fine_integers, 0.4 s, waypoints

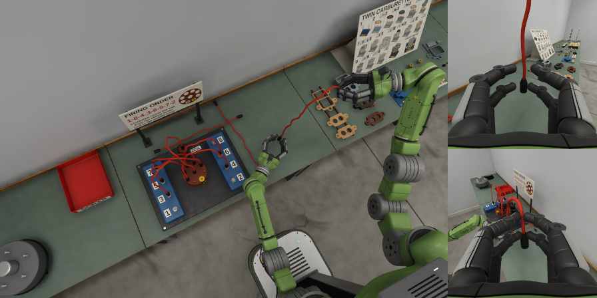R 645 -264 525, 45 79 -41, 87 -49 1, 2, tips 18 -9 147, 18 9 148, -18 14 146, -18 -8 146. L 649 -82 225, 57 -82 -3, -82 -57 -4, 22, tips 19 21 145, 18 -18 145, -18 -19 145, -18 17 145. Base. Camera 387 358 1354, 28 -17 -95, -45 -89 3
64529,-26404,52458,-19492,-11402,-12710,195,1813,-870,14719,1842,926,14778,-1842,1387,14619,-1842,-799,14617,64934,-8248,22541,16557,-9132,16513,2220,1887,2058,14544,1842,-1762,14506,-1842,-1868,14479,-1842,1678,14505,0,0,0

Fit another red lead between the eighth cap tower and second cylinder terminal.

64516,-26393,52472,-19479,-11394,-12714,0,1810,1603,13327,1842,-2570,12580,-1842,-1720,12920,-1842,2335,12733,64971,-8356,22564,16576,-9120,16510,3183,1887,2368,14628,1842,-2368,14617,-1842,-2360,14589,-1842,2378,14623,6,15,0
